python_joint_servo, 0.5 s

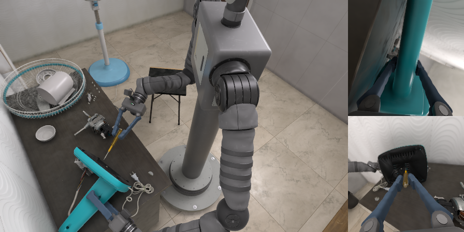R joints 1 4 -38 117 46 -55 169, 429 160 892, 47 83 -29, 87 -49 0, 13. L joints -5 49 -15 72 -30 67 -39, 509 384 815, 71 -70 8, 15 26 95, 48. Camera 293 672 1675, -10 -61 -79, -99 8 7
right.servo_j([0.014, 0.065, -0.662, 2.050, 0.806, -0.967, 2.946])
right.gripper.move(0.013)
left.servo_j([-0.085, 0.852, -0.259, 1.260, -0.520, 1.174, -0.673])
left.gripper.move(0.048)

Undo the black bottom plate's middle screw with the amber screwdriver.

right.servo_j([0.013, 0.065, -0.662, 2.050, 0.806, -0.966, 2.945])
right.gripper.move(0.000)
left.servo_j([-0.186, 0.851, -0.180, 1.393, -0.441, 0.991, -0.629])
left.gripper.move(0.034)
